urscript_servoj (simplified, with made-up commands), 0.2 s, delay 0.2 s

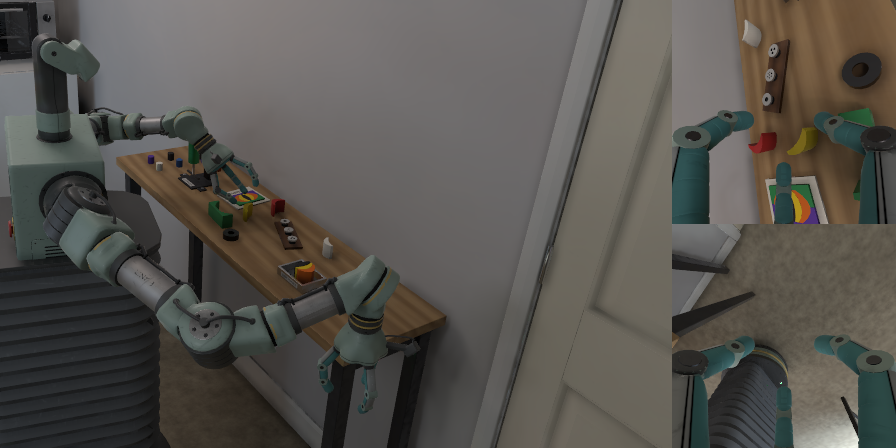R joints 60 62 -32 69 127 -149 -154, 475 -573 94, 0 4 -100, -86 -50 -2, 70, tips 0 -43 147, 38 22 147, -37 22 147. L joints 39 66 -34 118 -124 69 -136, 523 279 96, 56 -46 -69, -81 -46 -36, 70, tips 0 43 146, 38 -21 147, -37 -22 147. Torso joints 282. Base. Camera -59 -1489 971, 40 80 -46, 91 -39 11
right: servoj([1.0465, 1.0792, -0.5514, 1.2076, 2.2221, -2.5976, -2.6792])
right: rq_move(129)
right: set_thumb([0.000, -0.043, 0.147])
right: set_index([0.038, 0.022, 0.147])
right: set_middle([-0.037, 0.022, 0.147])
left: servoj([0.6800, 1.1438, -0.5915, 2.0617, -2.1648, 1.2028, -2.3790])
left: rq_move(129)
left: set_thumb([0.000, 0.043, 0.146])
left: set_index([0.038, -0.021, 0.147])
left: set_middle([-0.037, -0.022, 0.147])
set_torso([0.282])
set_base([0.000, 0.000, 0.0000])

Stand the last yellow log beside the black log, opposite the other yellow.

right: servoj([1.0464, 1.0777, -0.5513, 1.2065, 2.2198, -2.5976, -2.6796])
right: set_index([0.037, 0.021, 0.147])
right: set_middle([-0.038, 0.022, 0.147])
left: servoj([0.5845, 1.2169, -0.5333, 2.0583, -2.1149, 1.0950, -2.3612])
left: set_thumb([0.000, 0.043, 0.147])
left: set_index([0.038, -0.022, 0.146])
set_base([0.000, 0.000, -0.0001])
